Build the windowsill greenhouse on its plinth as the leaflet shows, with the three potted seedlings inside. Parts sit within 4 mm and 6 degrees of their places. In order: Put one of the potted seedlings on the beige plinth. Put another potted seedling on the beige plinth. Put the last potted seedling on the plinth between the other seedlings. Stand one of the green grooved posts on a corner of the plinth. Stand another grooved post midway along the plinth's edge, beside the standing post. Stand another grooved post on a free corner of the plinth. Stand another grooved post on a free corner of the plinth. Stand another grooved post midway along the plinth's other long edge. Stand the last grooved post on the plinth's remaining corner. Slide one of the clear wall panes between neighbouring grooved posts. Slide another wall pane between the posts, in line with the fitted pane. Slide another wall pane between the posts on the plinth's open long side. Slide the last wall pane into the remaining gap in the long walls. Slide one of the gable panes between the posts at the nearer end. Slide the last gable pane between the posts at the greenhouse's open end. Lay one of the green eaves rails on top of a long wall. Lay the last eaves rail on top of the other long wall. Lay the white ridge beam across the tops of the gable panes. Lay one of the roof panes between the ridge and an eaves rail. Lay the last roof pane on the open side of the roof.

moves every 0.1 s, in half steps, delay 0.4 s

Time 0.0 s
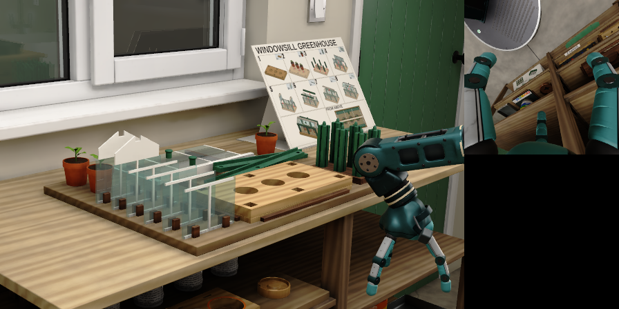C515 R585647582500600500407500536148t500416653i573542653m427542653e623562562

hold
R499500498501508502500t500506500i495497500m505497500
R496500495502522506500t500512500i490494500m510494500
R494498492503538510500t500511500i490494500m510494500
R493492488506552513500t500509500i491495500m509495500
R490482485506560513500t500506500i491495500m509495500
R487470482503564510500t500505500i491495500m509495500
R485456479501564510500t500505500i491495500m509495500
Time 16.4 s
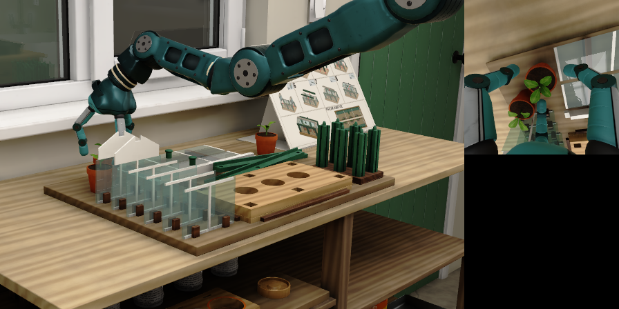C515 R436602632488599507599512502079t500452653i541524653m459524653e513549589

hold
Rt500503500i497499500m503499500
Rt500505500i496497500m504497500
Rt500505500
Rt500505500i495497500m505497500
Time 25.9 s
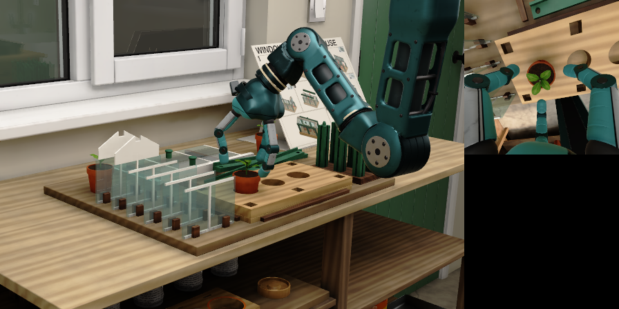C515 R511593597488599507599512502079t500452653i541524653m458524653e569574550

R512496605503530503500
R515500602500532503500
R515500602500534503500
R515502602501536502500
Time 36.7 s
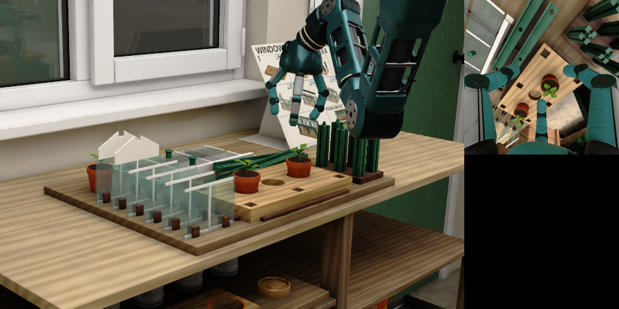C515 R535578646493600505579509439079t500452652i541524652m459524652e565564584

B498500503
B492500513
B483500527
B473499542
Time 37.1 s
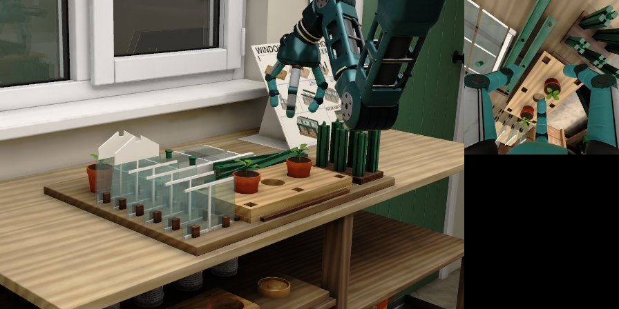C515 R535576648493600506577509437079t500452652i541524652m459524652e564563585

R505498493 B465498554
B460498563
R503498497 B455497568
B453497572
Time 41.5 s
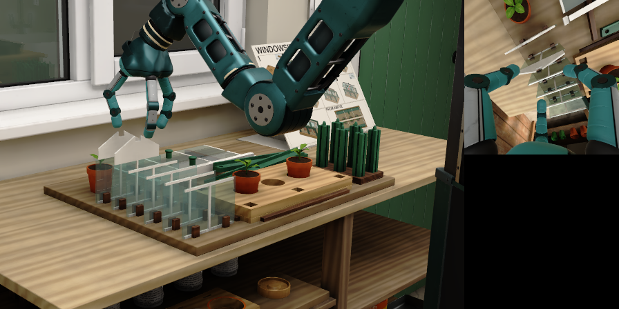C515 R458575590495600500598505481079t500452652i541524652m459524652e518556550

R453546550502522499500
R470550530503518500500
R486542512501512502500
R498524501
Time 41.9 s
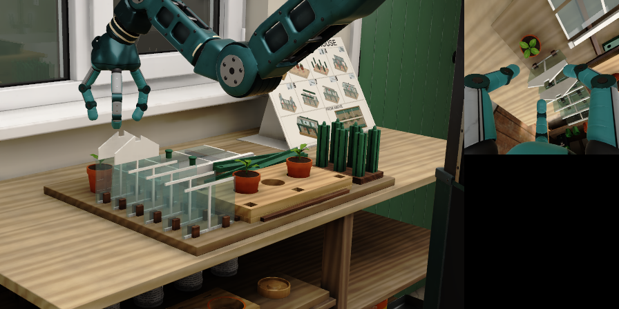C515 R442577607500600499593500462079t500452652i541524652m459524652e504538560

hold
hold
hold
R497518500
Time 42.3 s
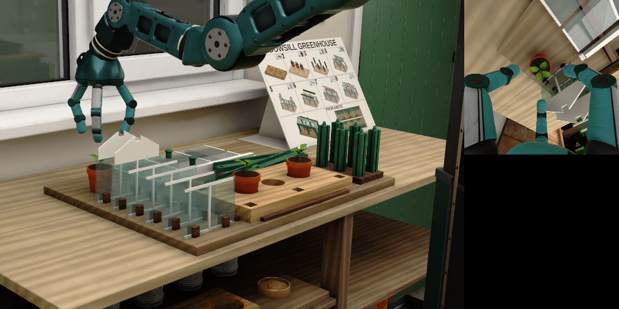C515 R436586613501600499588499453079t500452652i541524652m459524652e502534562

R496536498
R498546494
R499546496
R502546499
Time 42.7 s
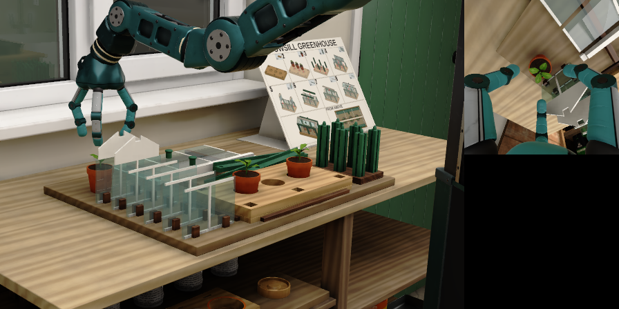C515 R436586612500600500588500452079t500452652i541524652m459524652e502534562

R500542500
R500534500
R500524500
R500512500
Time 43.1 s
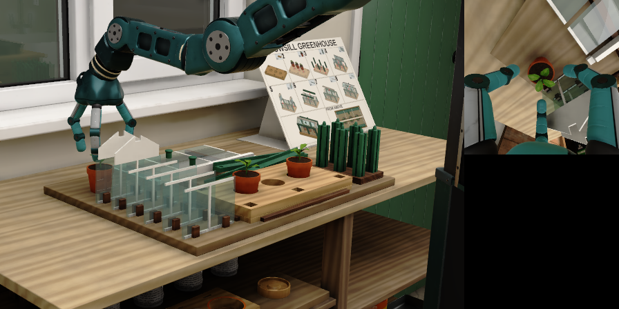C515 R436596612500600500588500452079t500452652i541524652m459524652e502534561

hold
R500500500
hold
hold
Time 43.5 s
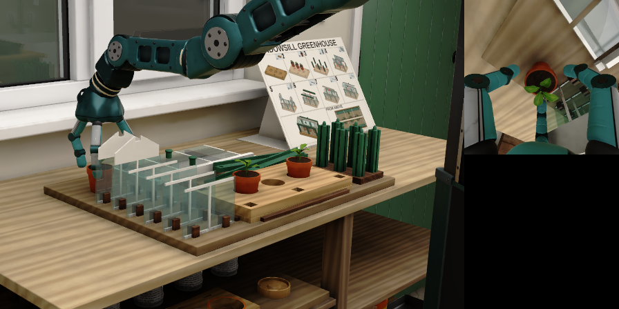C515 R436603612500600500588500452079t500452652i541524652m459524652e501533562

Rt500503500i498499500m502499500
Rt500505500i496498500m504498500
Rt500505500
Rt500505500i496497500m504498500
Rt500505500i496497500m504498500
Rt500505500i496497500m504498500
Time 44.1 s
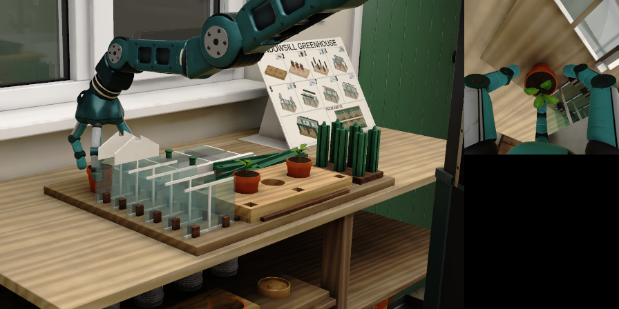C515 R436603612500600500588500452077t500453652i540523652m459523652e501533562

Rt500505500i496497500m504498500
Rt500505500i495497500m504498500
Rt500505500m504497500
Rt500505500i495497500m504497500
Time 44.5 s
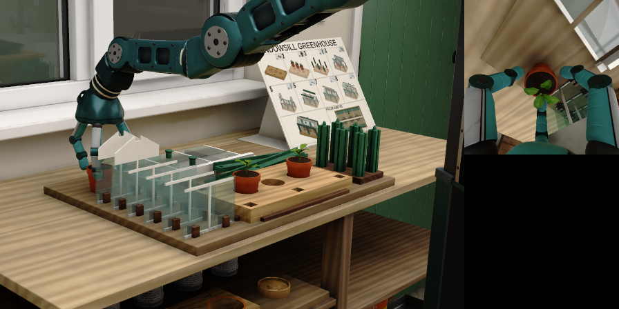C515 R436603612500600500588500452064t500460653i535520653m464521652e501533562

Rt500505500i496497500m504498500
Rt500501500i499499500m504497500
Rt500504498i495497498m505497498
Rt500508497i490494496m510494496
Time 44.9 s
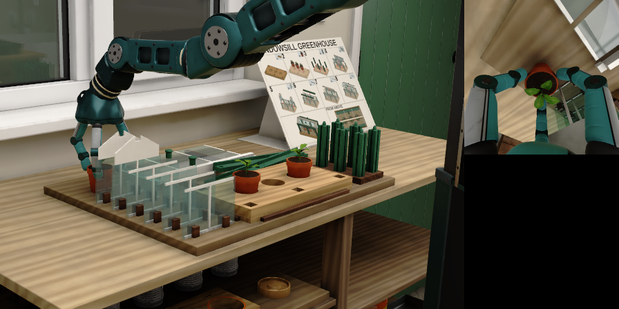C515 R436603612500600500588500452054t500465653i531518653m468518652e501533562

Rt500512496i485491494m514492495
hold
Ri486492495
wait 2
R502478506502498499500
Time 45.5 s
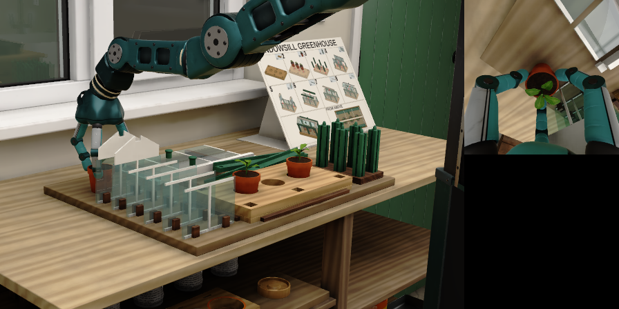C515 R436604612500600500588500452049t500468652i529517652m471517652e501533562

R507454515503498497500
R518440534505498496500
R535436549508496494500
R555438556509496492500
R572452549508498494500
R588472528506500495500
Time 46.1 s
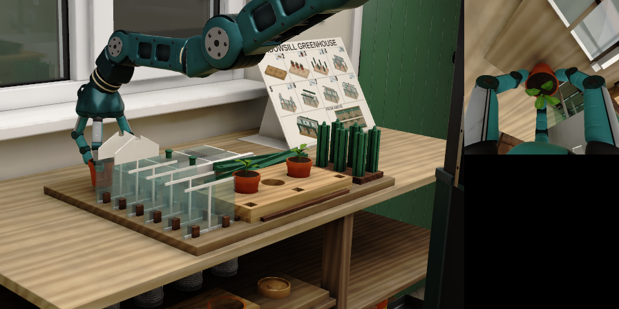C515 R437597614501600501588500453049t500468652i529516652m471517652e502533563

R599492503505504496500
R597512479500508500500
R590530461495512504500
R578546453491516505500
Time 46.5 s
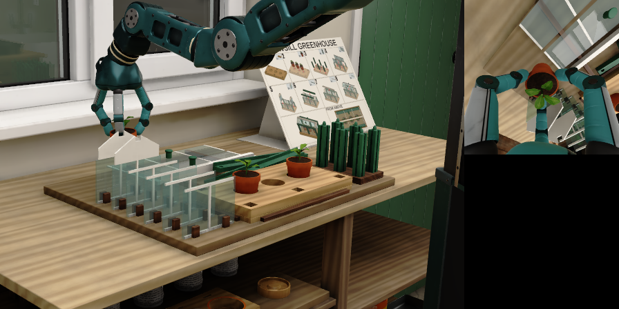C515 R450586626505600508589499455049t500468652i529516652m471517652e510539565

R566552451490516506500
R546546459491512508500
R531536472494510505500
R514518486496506501500
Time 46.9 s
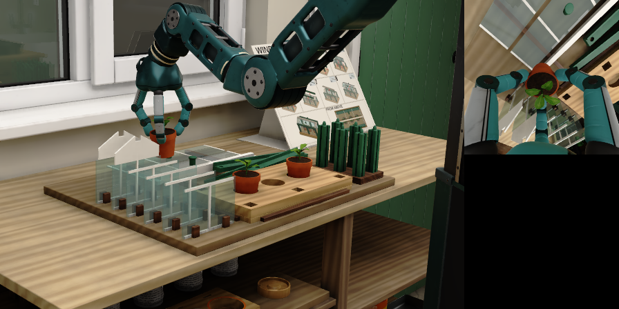C515 R468588622505600508587500450049t500468652i529516652m471517652e520551560

hold
R498500501
hold
R500498500
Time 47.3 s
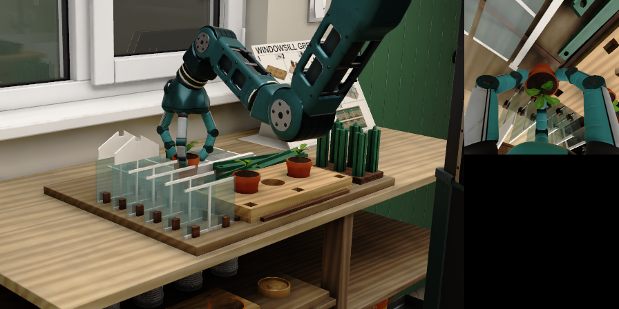C515 R479598613500600501581501442049t500468652i529516652m471517652e530561551

R500488500e500490500
R500472500e502474499
R500460500e502462499
R500458500e502458499
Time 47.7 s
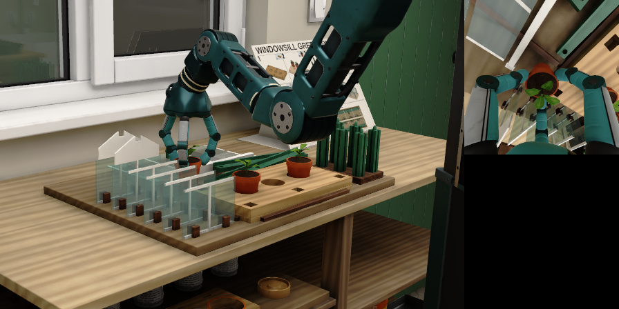C515 R480599612501600500581500441049t500468652i529516652m471517652e531562551

R502466499e502464499
R500480500e502480499
hold
hold
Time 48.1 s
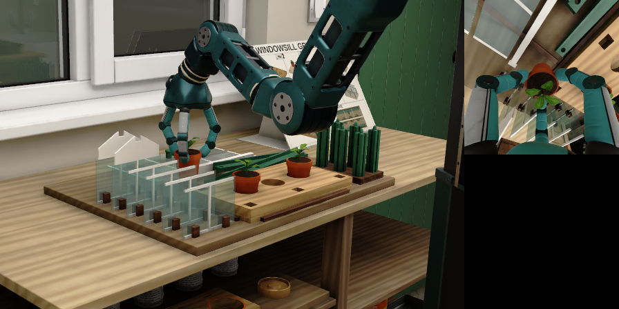C515 R480592612500600500581500441049t500468652i529516652m471517652e531554551

R518502500
R539504504500502500500
R563498507502504499500
R580492509500506497500
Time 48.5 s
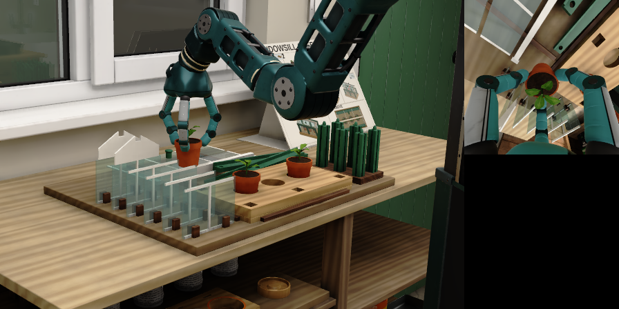C515 R480589612500600500581500441049t500468652i529516652m471517652e531552551

R589488509499506498500
R590488505500508500500
R592494501500508500500
R590502495500508500500
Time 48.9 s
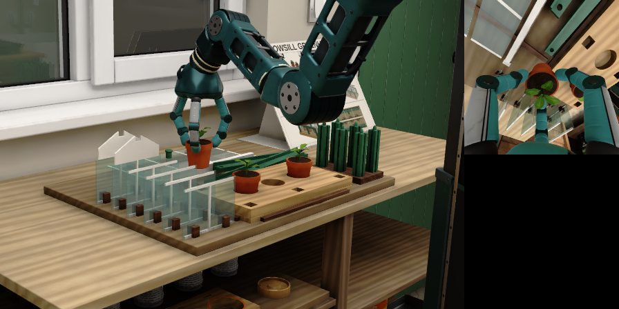C515 R490589614501600501580500440049t500468652i529516652m471517652e537555550

R583516490500508500500
R571530488500508500500
R546534490498506501500
R525532495
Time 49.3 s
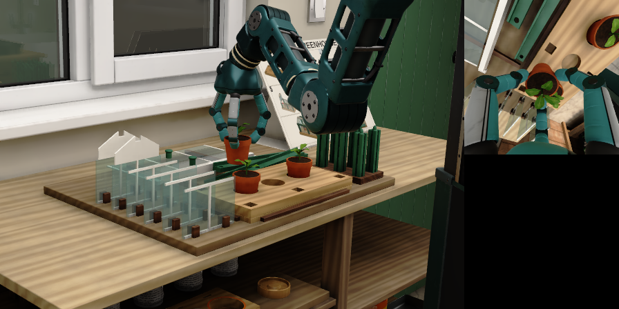C515 R507587615501600501577500436049t500468652i529516652m471517652e543557548

R509520498
hold
hold
hold
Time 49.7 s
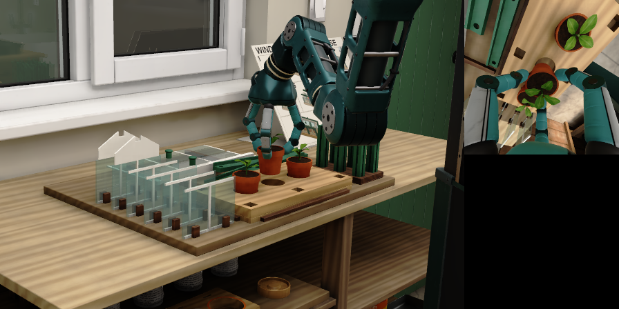C515 R522592612500600500573500432049t500468652i529516652m471517652e550560541

hold
hold
R501500502
R501504502
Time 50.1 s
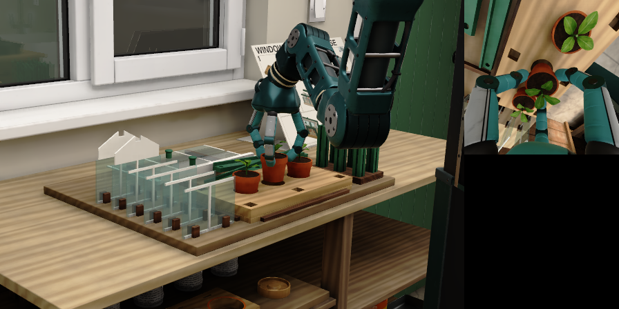C515 R523595612500600500573500431049t500468652i529516652m471517652e551561540

R501514502
R500522500
R502524499
R500522500
R500514500
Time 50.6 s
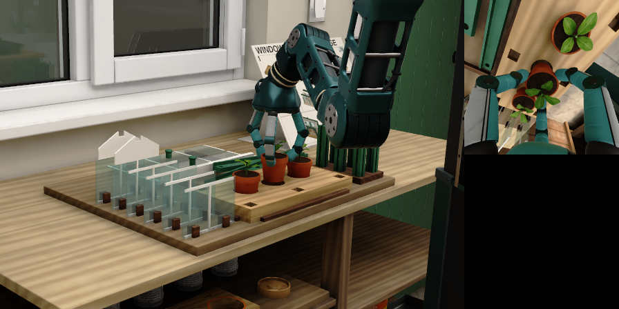C515 R523596613500600500573500431049t500468652i529516652m471517652e551561540

hold
hold
hold
Rt500506498i493495498m507496498
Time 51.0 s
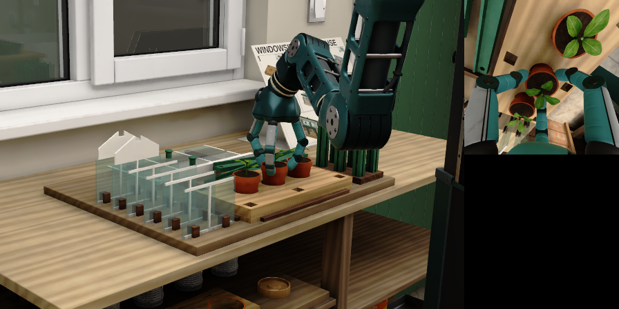C515 R524600613500600500573500431049t500468652i529516652m471517652e551561539

Rt500501500i499500500m501500500
Rt500499500i501500500m499500500
Rt500498500i501501500m499501500
Rt500498500i502501500m498501500
Rt500497500i502501500m498501500
Rt500492500i507504500m493504500
Rt500487500i510506500m490506500
hold
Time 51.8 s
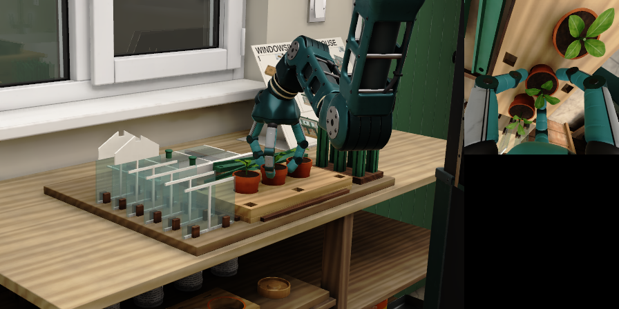C515 R523601613500600500573500431054t500466652i530518652m469518652e551561539

hold
hold
hold
R500492500i501501500
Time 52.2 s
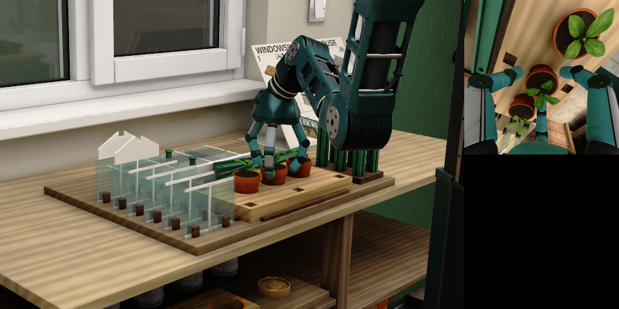C515 R524601613500600500573500431072t500456652i538522653m462522652e551561539

R500478500
R500466500
R500462500
R496458495500496500500
R493456488502488499500
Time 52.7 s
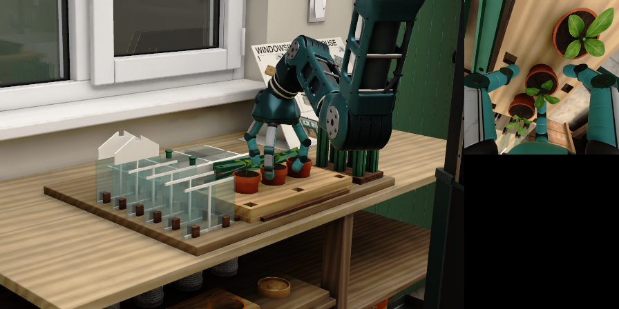C515 R523600612500600500573500431079t500452652i541524652m458524652e551561539

R485460476502478499500
R475466461502472499500
R470476452502468496500
R469486448502466496500
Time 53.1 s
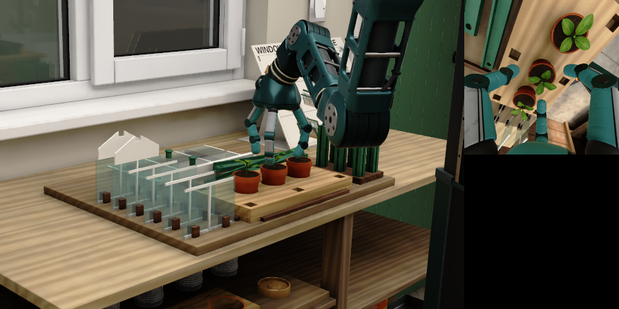C515 R523591612500600501574500433080t500452652i542524652m458524652e551560541

R469490448502464499500
R469492450502466499500
R469496450502468499500
R468496449502468499500
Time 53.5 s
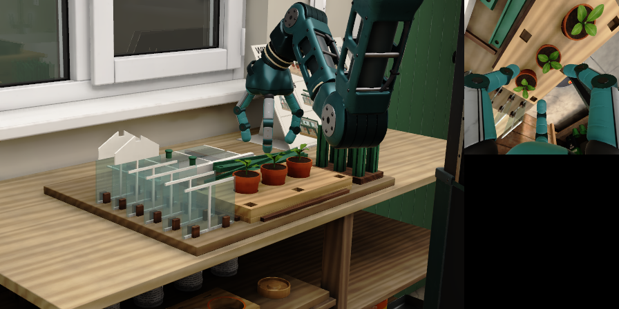C515 R519585605501600503585500448080t500452652i542524652m458524652e550561540

R470496452502472499500
R474498459502478499500
R483498473500488500500
R493500488
